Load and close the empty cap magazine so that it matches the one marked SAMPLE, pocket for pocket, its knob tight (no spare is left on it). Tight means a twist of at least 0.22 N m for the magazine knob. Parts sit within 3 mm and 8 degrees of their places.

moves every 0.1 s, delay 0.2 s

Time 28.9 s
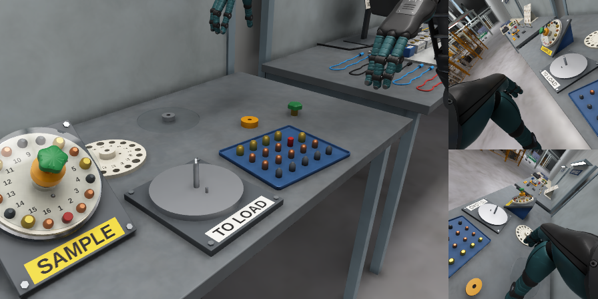C527 R510553534501600500432500427096t515488623i521606624m504606625r487607622e547467633 L578556441500600500568500573096t515512623i521394624m504394625r487393622e646579475

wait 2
R498499499
R494498497500499501500e495507502
R490497495499497503500e492514504
R486495493499496504500e490518504
R482495491499496504500e487522502
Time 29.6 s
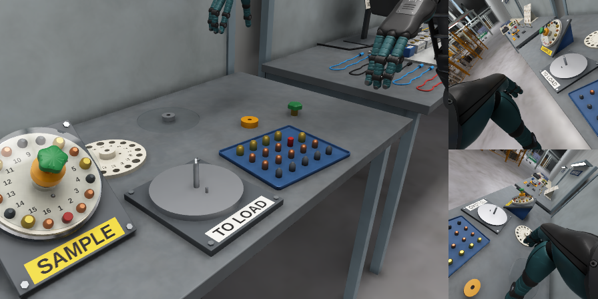C527 R508553534500600500433500426096t515488623i521606624m504606625r487607622e546468633 L578556441500600500568500573096t515512623i521394624m504394625r487393622e646579475

R479494490499496504500e485527503
R476494490499496505500e484532503
R473493490499496506500e483536502
R471495490499496505500e483540501
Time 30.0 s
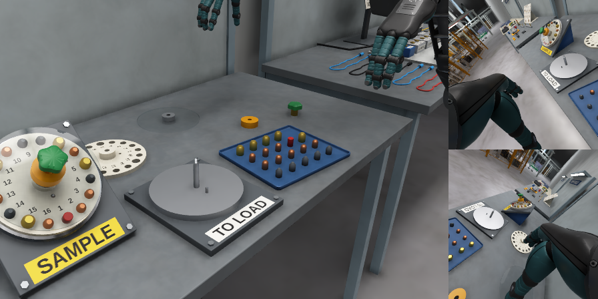C527 R500550530494600498437495422096t515488623i521606624m504606625r487607622e541477635 L578556441500600500568500573096t515512623i521394624m504394625r487393622e646579475

R470496491499496505500e483543497
R470499492500496504500e484545495
R470502493500496503500e485548492
R470506495500496502500e487549488
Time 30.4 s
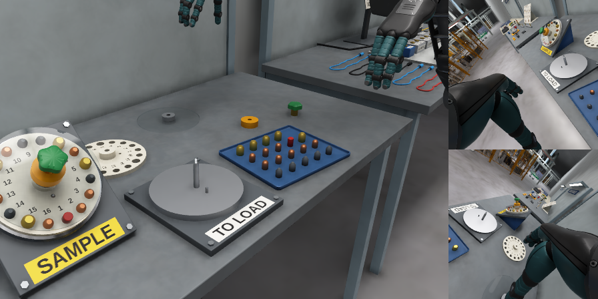C527 R487548526487599496443489419096t515488623i521606624m504606625r487607622e534494635 L578556441500600500568500573096t515512623i521394624m504394625r487393622e646579475

R472509495501497502500e489550486
R475514496502497500500e491549483
R478517495502496499500e494548481
R481521496502496498500e496545479
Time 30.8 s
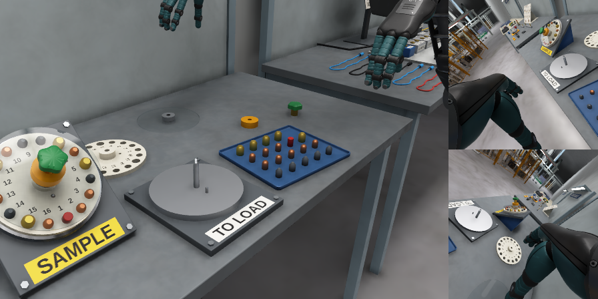C527 R475551524485599496447489416096t515488623i521606624m504606625r487607622e528515631 L578556441500600500568500573096t515512623i521394624m504394625r487393622e646579475

R485524496502496497500e499541479
R490525495502495496500e501539478
R493525494501495495500e502534478
R496525493501495495500e503530479
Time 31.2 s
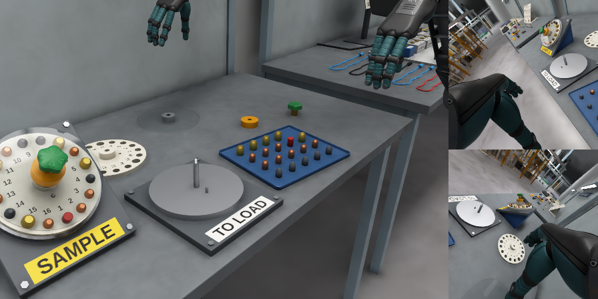C527 R468560522490599498453493412096t515488623i521606624m504606625r487607622e526534622 L578556441500600500568500573096t515512623i521394624m504394625r487393622e646579475

R499523494502495496500e503526480
R501521494502495496500e504522483
R502517495501496497500e504516486
R501513496500497498500e503511490
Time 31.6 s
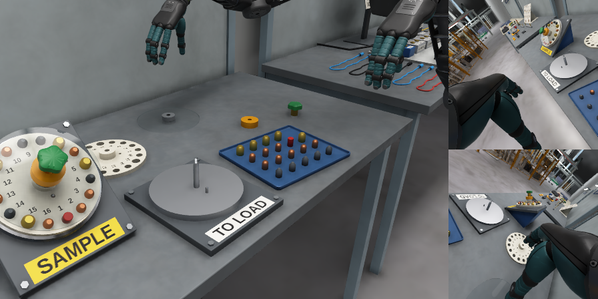C527 R467571519497600499459498409096t515488623i521606624m504606625r487607622e527547613 L578556441500600500568500573096t515512623i521394624m504394625r487393622e646579475

R501508497500498498500e502508493
R501504499
hold
R500500500
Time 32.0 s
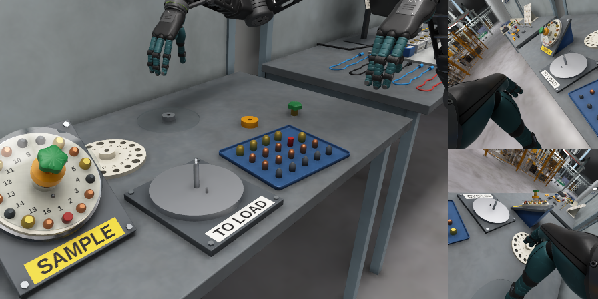C527 R468575518500600500463500407096t515488623i521606624m504606625r487607622e528552608 L578556441500600500568500573096t515512623i521394624m504394625r487393622e646579475

hold
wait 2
R500501500 L500498500
Re502497500 L500495500e500495500
Re502494500 L500492500e501491501
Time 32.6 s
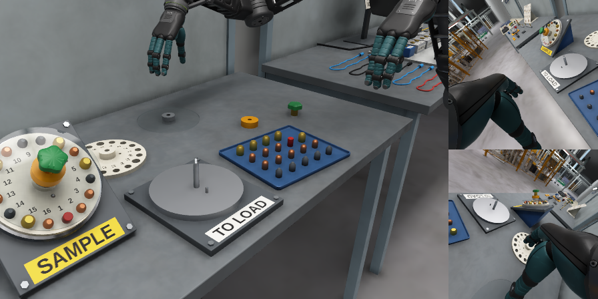C527 R468576518500600500463500407096t515488623i521606624m504606625r487607622e528552608 L578556441500600500568500573096t515512623i521394624m504394625r487393622e646579475

Re503492501 L500490500e501489501
Re503491501 L500488500e501488500
R500501500e503490501 L500485500e500485500
Re504488500 L500483500e500483500
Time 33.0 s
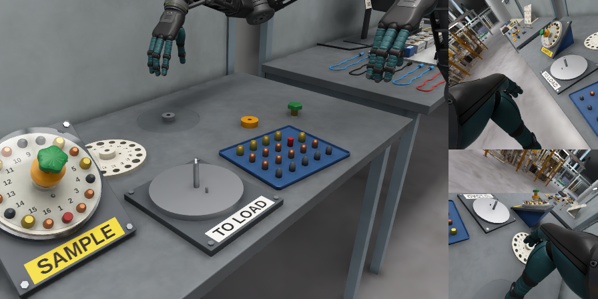C527 R468576518500600500463500407096t515488623i521606624m504606625r487607622e529550608 L578552441500600500568500573096t515512623i521394624m504394625r487393622e646576475

Re504488500 L500482500e501482500
Re505486500 L500481500e501480500
Re505485500 L500479500e500479500
Re505485499 L500478500e500478500
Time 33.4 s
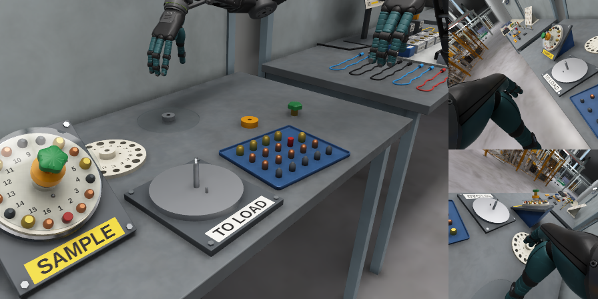C527 R468576518500600500463500407096t515488623i521606624m504606625r487607622e531546608 L578545441500600500568500573096t515512623i521394624m504394625r487393622e646569475

Re505485499 L500478500e500478500
Re505485499 L500478500e500478500
Re504485498 L500478500e499478500
Re504485498 L500478500e499478500
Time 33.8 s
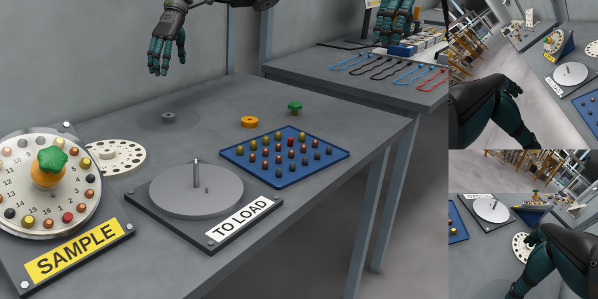C527 R468576518500600500463500407096t515488623i521606624m504606625r487607622e533539608 L578535441500600500568500573096t515512623i521394624m504394625r487393622e646560475

Re504485498 L500479500e500479500
Re504485497 L500480500e501479500
Re504485497 L500481500e501480501
Re503486497 L500483500e501482501
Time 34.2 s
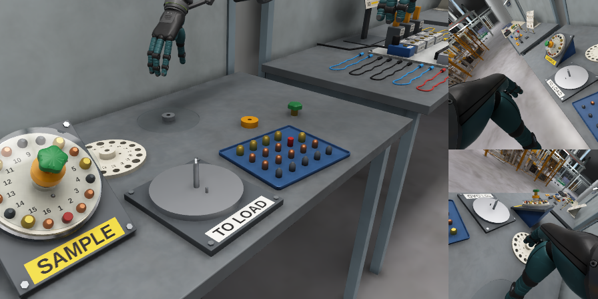C527 R468576518500600500463500407096t515488623i521606624m504606625r487607622e534533607 L578526441500600500568500573096t515512623i521394624m504394625r487393622e646550475

R499499500e503488497 L500485500e500484500
Re502491497 L500487500e500487500
Re502492498 L500489500e500489500
L500491500e500491500
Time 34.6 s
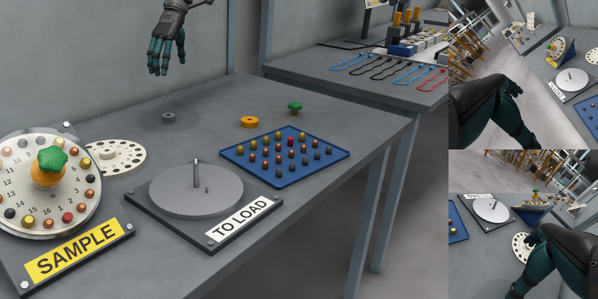C527 R468576518500600500463500407096t515488623i521606624m504606625r487607622e536527606 L578519441500600500568500573096t515512623i521394624m504394625r487393622e646543475

L500494500e500494500
L500497500
hold
L500499500
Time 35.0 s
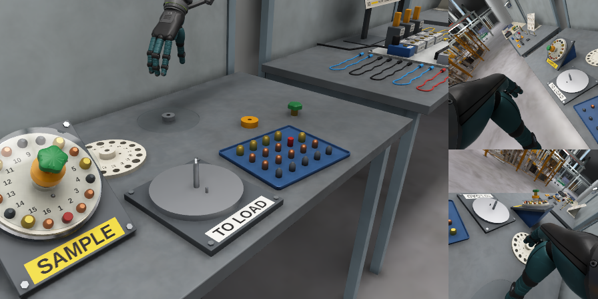C527 R468576518500600500463500407096t515488623i521606624m504606625r487607622e537524605 L578516441500600500568500573096t515512623i521394624m504394625r487393622e646539475

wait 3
B504500500
B514500500
B528500500
R498498498 B541500500
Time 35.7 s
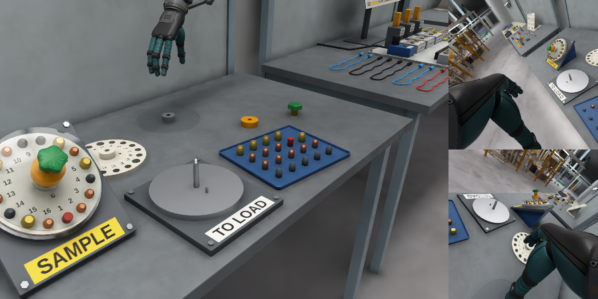C527 R468576518500600500463500407096t515488623i521606624m504606625r487607622e536524605 L578516441500600500568500573096t515512623i521394624m504394625r487393622e646539475

B552500500
B559500500
B563501500
B563501500
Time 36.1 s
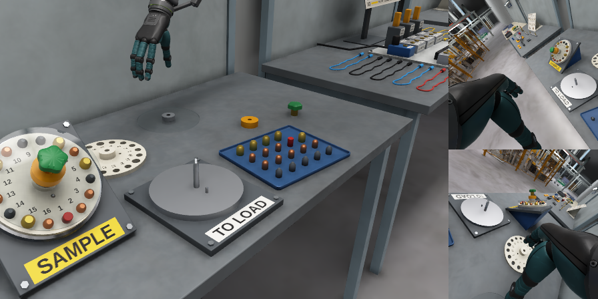C527 R457576506500600500463500407096t515488623i521606624m504606625r487607622e526524594 L567516430500600500568500573096t515512623i521394624m504394625r487393622e635539464

B560500500
B553500500
B544500500
B532500500
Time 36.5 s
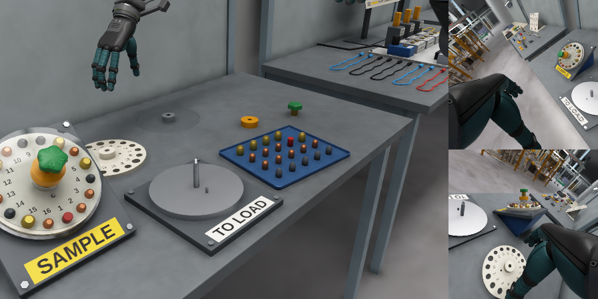C527 R439576486500600499463500407096t515488623i521606624m504606625r487607622e508524574 L549516410500600500568500573096t515512623i521394624m504394625r487393622e617539444

B518500500
hold
hold
hold
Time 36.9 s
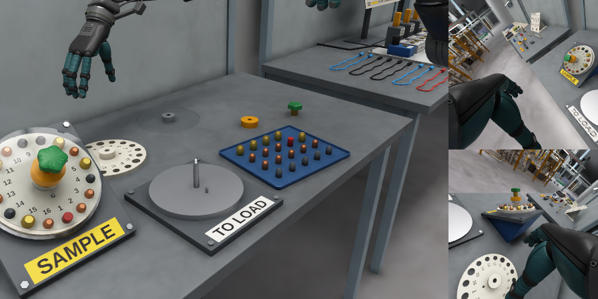C527 R429575476500600499463500407096t515488623i521606624m504606625r487607622e498524564 L539516399500600500568500573096t515512623i521394624m504394625r487393622e607539433

hold
hold
hold
hold
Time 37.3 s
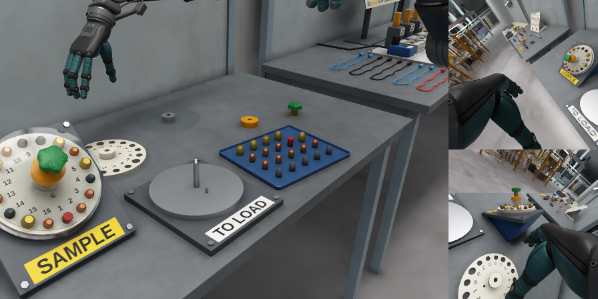C527 R429576476500600500463500407096t515488623i521606624m504606625r487607622e498524564 L540516400500600500568500573096t515512623i521394624m504394625r487393622e608539434

Rr500499500
Ri501500500m501500500r500482501
Ri502500500r501452490
Ri502500500m502500500r502438461
Rr502457449
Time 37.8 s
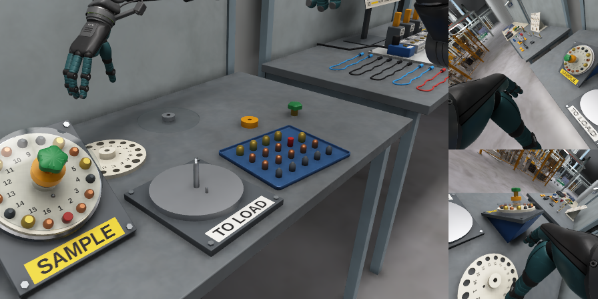C527 R429576476500600500463500407096t515488623i522605624m504606625r488595623e498524564 L540516400500600500568500573096t515512623i521394624m504394625r487393622e608539434

hold
Rr501498481
Rr500500493
R500501500t500504501i500494501m500495500r500500496
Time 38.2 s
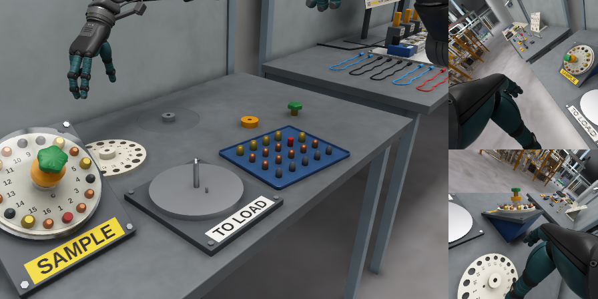C527 R429576476500600500463500407096t515488623i523606624m506606625r490541572e498524564 L540516400500600500568500573096t515512623i521394624m504394625r487393622e607539433

R500510500t500512501i500485501m500488500
R500522500i501486501m500488500
R501534500t500513500i501489500m500488500
R501541500t500512500i500489500m500488500
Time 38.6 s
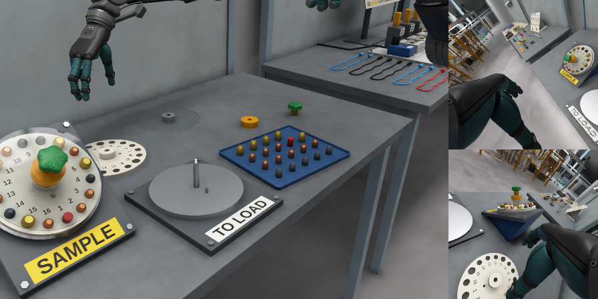C527 R429578476500600500463500407085t515496624i523594626m506598625r490540567e498525563 L539516400500600500568500573096t515512623i521394624m504394625r487393622e607539433

R500546501t500512500i500496500m500488500
R500547501t500506500i500496500m500495500
R500544500
R500540500t501513499i499491499m500494499r500500498
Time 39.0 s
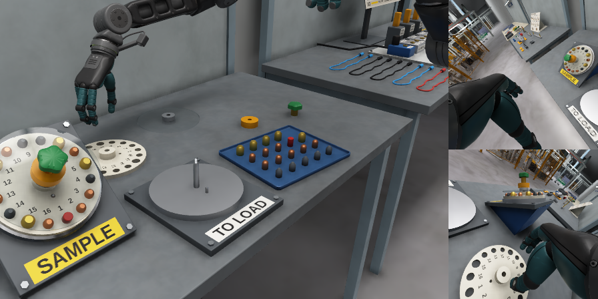C527 R429596477501600500463500407058t515510624i524584626m506583625r490540566e501529559 L540516400500600500568500573096t515512623i521394624m504394625r487393622e607539433

R500535501t500504500i500498500m500497500r500500499
R500529501t501515498i499493499m500491498r500500498
R500522500t499494500i500503500m500502500r500500501
R500516499
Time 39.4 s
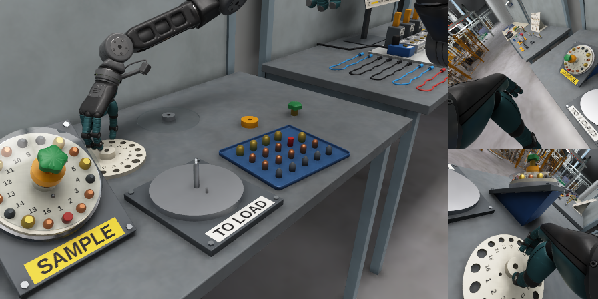C527 R430612477501600500463500407046t516518624i523579625m506579625r490540565e503532551 L540516400500600500568500573096t515512623i521394624m504394625r487393622e607539433

R499509500
hold
hold
hold
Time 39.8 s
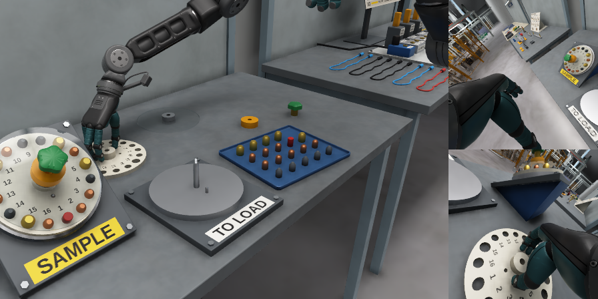C527 R430618477500600500463500407053t515513624i523581625m506581625r490540566e503533546 L540516400500600500568500573096t515512623i521394624m504394625r487393622e607539433

Rt500506500i500495500m500496500
hold
Ri500495500m500496500
Rt500504500i500496500m500496500
Ri500496500m500496500
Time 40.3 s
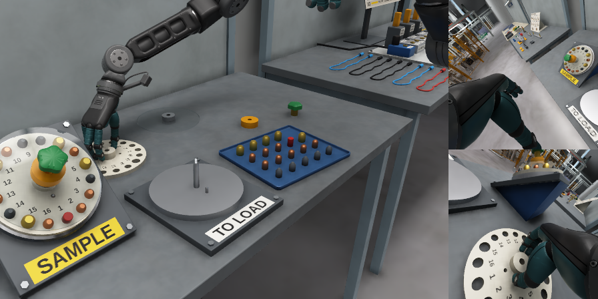C527 R429618477500600500463500407045t515517624i523577625m506578625r490540566e503533546 L540516400500600500568500573096t515512623i521394624m504394625r487393622e607539433

Rt500503500i500496500m500496500
Rt500503500i500496500m500496500
Rt500500501i500496500m500496500
Rt500498500i501500500m500496500
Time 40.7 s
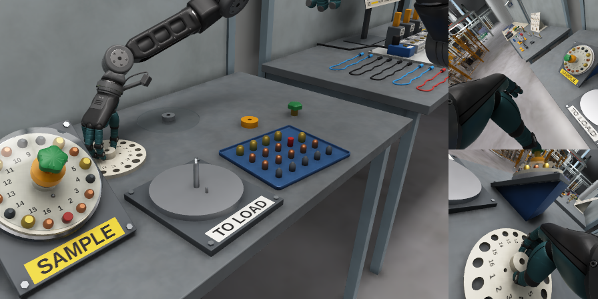C527 R429618477500600500463500407037t515520624i523572625m506573625r490540566e503533546 L540516400500600500568500573096t515512623i521394624m504394625r487393622e607539433

Ri500501500m500496500
Rm500496501
Rt501506500i500497500m500499500
Rt501517497i499492498m500494497r500500498
Rt502522495i499490498m500492496r500500497
R501499500i499491498m500491497
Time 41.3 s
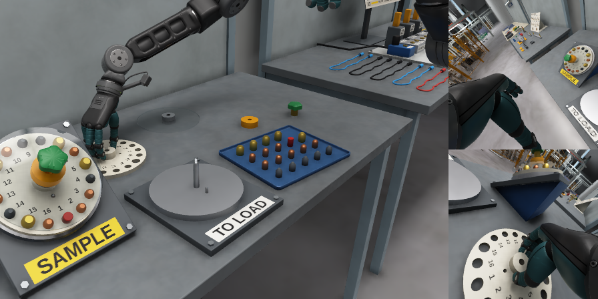C527 R429618476500600500463500407035t515519624i524571625m506568626r490540566e503533546 L540516400500600500568500573096t515512623i521394624m504394625r487393622e607539433

R501488500i499490498m500490497r500500497
R500474500500502500500t502521495i499489498m500489497r500500497
R501462498500508501500t502523494i498487497m500488496
R505457495500514500500t502526492i498486496m499487495r500501497
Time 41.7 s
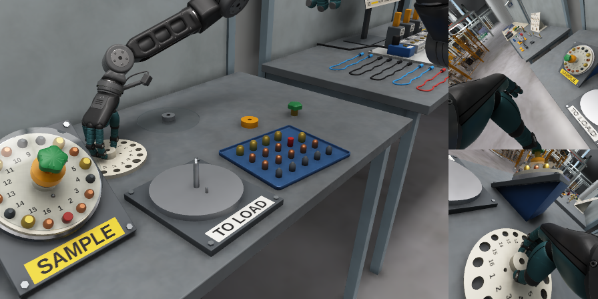C527 R430617477501600500463500407032t515522624i524570625m506569625r490540563e503533547 L540516400500600500568500573096t515512623i521394624m504394625r487393622e607539433

R516463488500517500500t502528492i498486496m499486495
R525471481499519500500r500501497
R532481476499519499500t502528491r500501497
R534486474500519499500
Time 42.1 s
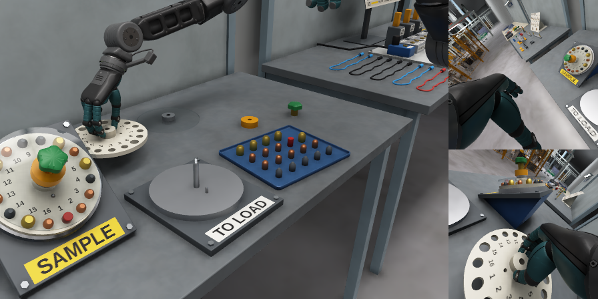C527 R433601475500600500448500415031t515522624i524569625m506568625r490541559e505533558 L540516400500600500568500573096t515512623i521394624m504394625r487393622e607539433

R534488474500519500500
R535489474500519500500
R536490475500518500500
R535489474500518500500
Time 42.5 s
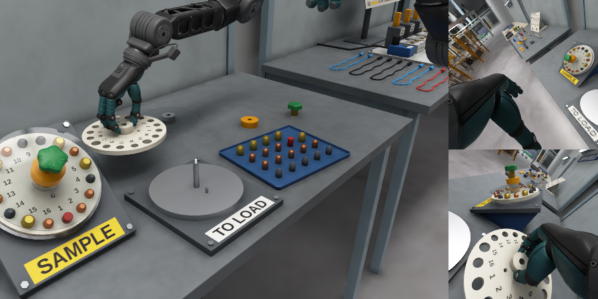C527 R446594464500600500426500432031t515523624i524569625m506568625r490542556e515540556 L540516400500600500568500573096t515512623i521394624m504394625r487393622e607539433

R534489474500519500500
R534489474500519500500
R535489474500518500500e517506472
R535489474500518500500e505501475
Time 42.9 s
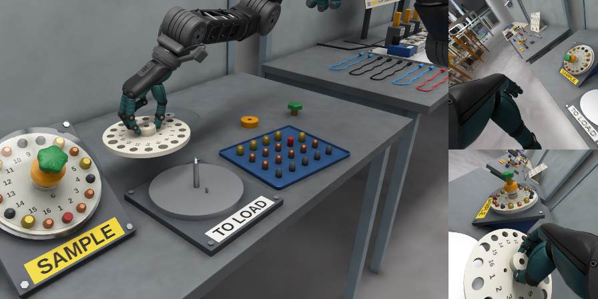C527 R461590454500600500411500455031t515523624i524569625m506568625r490542556e526547546 L540516400500600500568500573096t515512623i521394624m504394625r487393622e607539433

R534490474500518500500e498498476
R535491474500518500500e496496473
R533495476500518500500e495495473
R528501480500516500500e494494475
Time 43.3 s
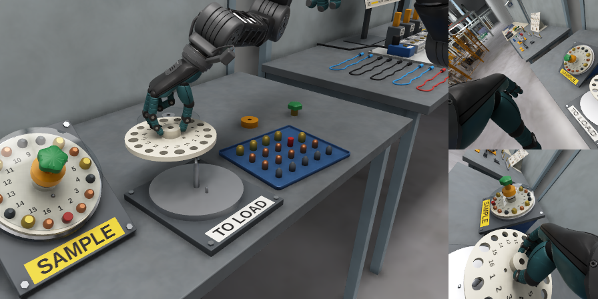C527 R476586443500600499402500480031t515523624i524569625m506568625r490542556e531548535 L540516400500600500568500573096t515512623i521394624m504394625r487393622e607539433

R517510488500511500500e492494483
R507516495500506499500e495497492
R501513500501503499500
hold
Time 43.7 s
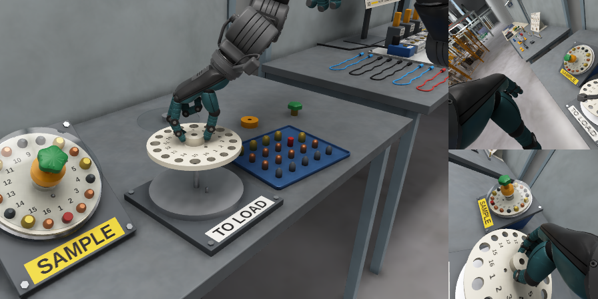C527 R488587435500600499400500503031t515523624i524569625m506568625r490542556e528546525 L540516400500600500568500573096t515512623i521394624m504394625r487393622e607539433

hold
hold
R499499500
R499500500499500501500
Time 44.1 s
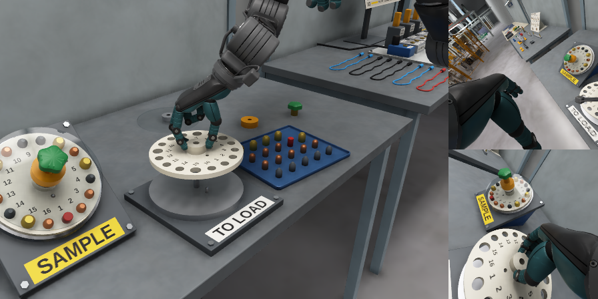C527 R488591435500600500400500505031t515523624i524569625m506568625r490542556e528546524 L540516400500600500568500573096t515512623i521394624m504394625r487393622e607539433

R498501501498500501500e494498505
R499502501e490497505
R498502500e491497503
R500503499e495499501
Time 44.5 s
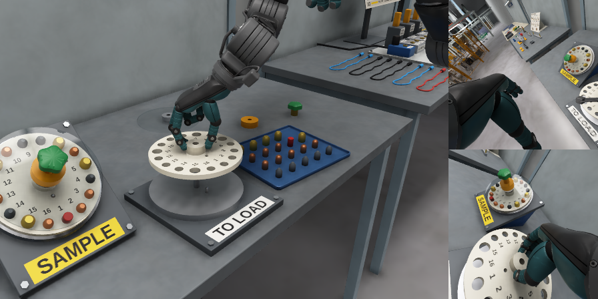C527 R488591435500600499400500505031t515523624i524569625m506568625r490542556e527546525 L540516400500600500568500573096t515512623i521394624m504394625r487393622e607539433

R500504500
R499504500
R499505500
R500505500
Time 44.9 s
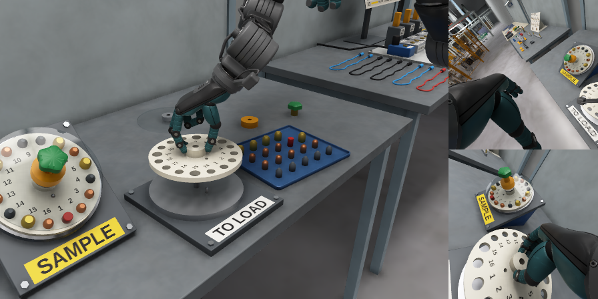C527 R488593435500600498400500505031t515523624i524569625m506568625r490542556e525545526 L540516400500600500568500573096t515512623i521394624m504394625r487393622e607539433

R500505500
R500504500
R500504500
R500505500
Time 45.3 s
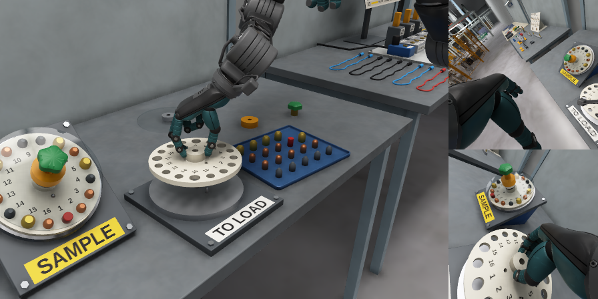C527 R488595435500600499400500505031t515523624i524569625m506568625r490542556e525545526 L540516400500600500568500573096t515512623i521394624m504394625r487393622e607539433

R500505500
R500504499
R500504500
R499505500
